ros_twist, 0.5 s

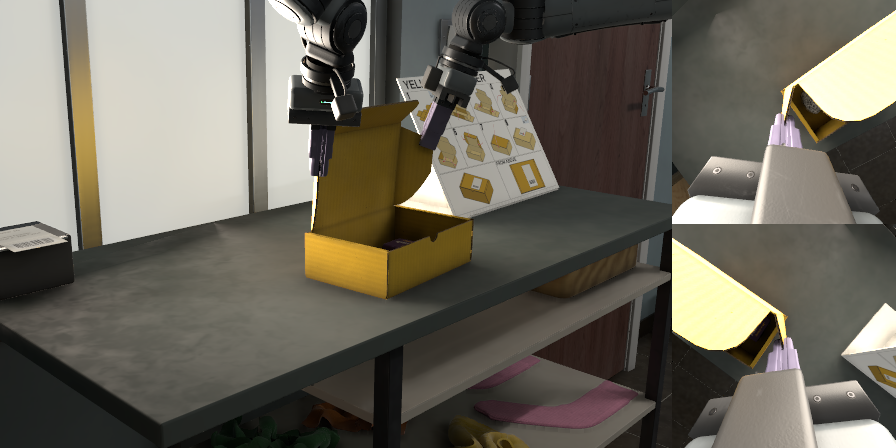R 288 -5 185, 23 26 -94, 85 -53 6, 2. L 220 268 184, 32 -14 -94, -52 -85 -6, 2. Base. Camera -664 906 384, 77 -58 -25, -60 -80 1

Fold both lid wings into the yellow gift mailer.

right_twist: {linear: {x: -0.059, y: 0.041, z: -0.016}, angular: {x: 0.19, y: -0.11, z: -1.23}}
right_gripper: {position: 0.000}
left_twist: {linear: {x: -0.032, y: -0.063, z: -0.013}, angular: {x: -0.12, y: -0.20, z: 1.23}}
left_gripper: {position: 0.000}
cmd_vel: {linear: {x: 0.000, y: 0.000}, angular: {z: 0.000}}
